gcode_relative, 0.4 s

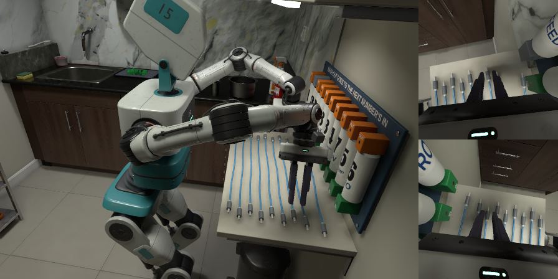R 523 -235 60, 0 -43 -90, -100 -1 0, 23. L 529 254 61, 2 42 -91, 100 -5 0, 24. Base. Camera 326 -859 582, -10 87 -48, 99 14 4

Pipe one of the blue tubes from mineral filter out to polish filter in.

T1 G91 G1 X1.1 Y0.6 Z-15.2
T2 G91 G1 X-1.6 Y0.4 Z-15.7 A0.1 B0.1 C1.6 S23.5
